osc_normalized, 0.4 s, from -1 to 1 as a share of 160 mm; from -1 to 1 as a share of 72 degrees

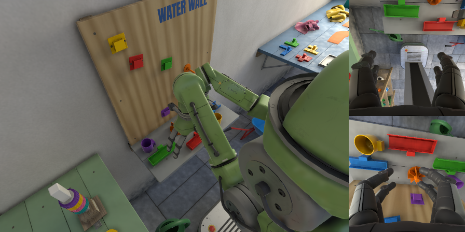R 507 -61 874, 13 3 -99, -16 99 1, 54, tips 18 -36 147, 18 35 147, -18 35 147, -18 -35 147. L 368 125 987, 0 0 -100, 0 -100 0, 126, tips 18 74 147, 18 -74 147, -18 -74 147, -18 74 147. Base. Camera 101 379 1559, 52 -39 -76, -65 -76 -5

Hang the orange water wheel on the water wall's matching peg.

[0.237, 0.167, -0.178, -0.004, -0.031, 0.030, 0.12, 0.000, 0.000, 0.000, 0.000, 0.000, 0.000, 0.000, 0.000, 0.000, 0.000, 0.000, 0.000, 0.000, 0.000, 0.000, 0.000, 0.000, 0.000, -1.00, 0.000, 0.000, 0.000, 0.000, 0.000, 0.000, 0.000, 0.000, 0.000, 0.000, 0.000, 0.000, 0.000, 0.000, 0.000]
